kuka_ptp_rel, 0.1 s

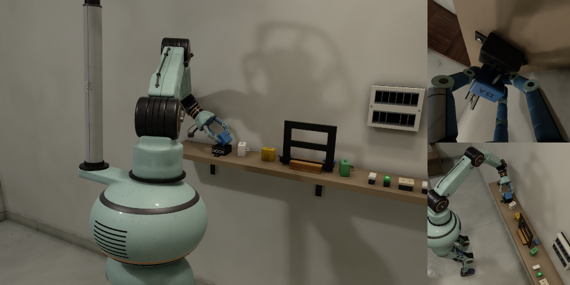R joints -29 53 77 -50 81 52, 519 94 62, 4 -80 -59, 100 5 0, 37, tips 0 -46 147, 13 7 147, -10 16 148. Torso joints 291. Base. Camera -827 -667 533, 82 49 -30, 51 -86 -1

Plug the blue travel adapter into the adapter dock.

PTP_REL {A1 -0.27, A2 -1.84, A3 1.36, A4 1.15, A5 -0.89, A6 -0.30}
GRIP(21.7)
